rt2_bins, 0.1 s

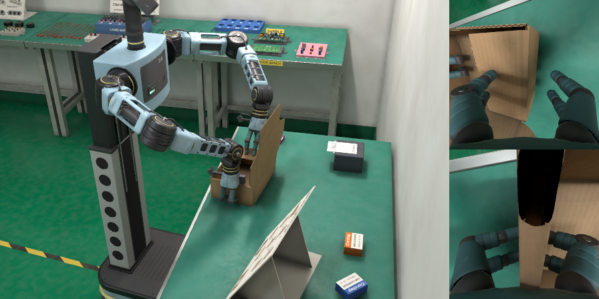R 467 -152 3, 0 -2 -100, 2 100 -2, 5, tips 19 -8 106, 19 14 106, -19 13 105, -19 -8 106. L 479 94 83, -2 -31 -95, 5 95 -31, 83, tips 19 49 131, 19 -50 131, -19 -66 126, -19 49 131. Base. Camera 1017 -1606 1193, -31 79 -53, 94 35 -2

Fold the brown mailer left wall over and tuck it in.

0 128 128 128 128 128 128 252 128 128 128 128 128 128 128 128 128 128 128 128 128 129 122 141 128 128 82 128 127 128 128 130 128 128 130 129 128 127 128 128 128 128
